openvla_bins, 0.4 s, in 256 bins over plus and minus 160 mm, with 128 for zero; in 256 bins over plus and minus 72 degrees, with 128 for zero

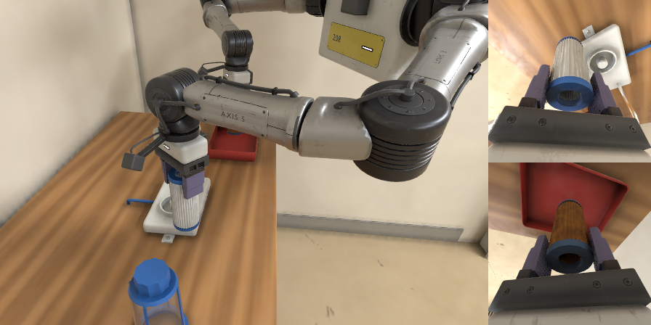R -27 -189 992, -4 84 54, -38 -51 77, 53. L -115 37 605, -4 84 54, -69 -41 60, 53. Base. Camera 529, 4 -84 -54

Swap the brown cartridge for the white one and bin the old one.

128 128 128 128 128 128 118 102 100 175 128 128 128 118 128 128 128
